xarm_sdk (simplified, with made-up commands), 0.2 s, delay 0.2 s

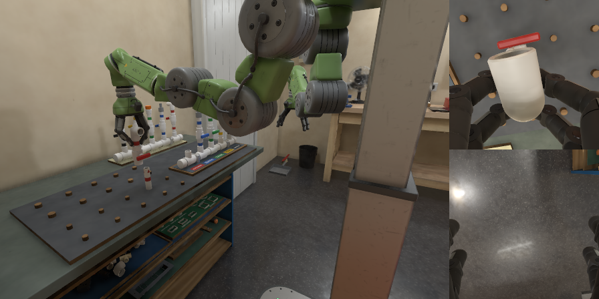R 263 -542 155, 0 -1 -100, 99 -16 0, 126, tips 18 -74 147, 18 74 147, -18 74 147, -18 -74 147. L 605 164 203, -3 0 -100, 25 97 -1, 16, tips 18 15 146, 18 -16 147, -18 -7 143, -18 6 143. Base. Camera -83 634 417, 52 -79 -31, -84 -54 -2
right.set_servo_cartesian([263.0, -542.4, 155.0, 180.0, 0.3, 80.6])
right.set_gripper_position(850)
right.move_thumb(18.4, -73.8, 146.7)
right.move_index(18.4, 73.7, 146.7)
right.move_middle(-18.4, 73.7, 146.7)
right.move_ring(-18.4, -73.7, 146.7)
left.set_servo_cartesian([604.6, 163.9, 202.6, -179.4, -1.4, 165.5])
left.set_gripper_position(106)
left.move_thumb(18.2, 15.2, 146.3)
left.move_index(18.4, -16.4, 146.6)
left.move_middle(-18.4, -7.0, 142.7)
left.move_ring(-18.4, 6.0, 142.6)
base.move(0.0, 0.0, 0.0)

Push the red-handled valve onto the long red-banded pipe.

right.set_servo_cartesian([263.2, -543.3, 154.4, 180.0, 0.3, 80.6])
right.move_index(18.4, 73.6, 146.7)
right.move_middle(-18.4, 73.6, 146.7)
left.set_servo_cartesian([600.1, 140.1, 185.3, -179.3, -3.2, 166.0])
left.set_gripper_position(7)
left.move_thumb(18.2, 6.1, 143.1)
left.move_index(18.4, -3.9, 142.2)
left.move_middle(-18.4, -4.2, 141.0)
left.move_ring(-18.4, 3.7, 141.4)
base.move(-0.1, 0.0, 0.0)
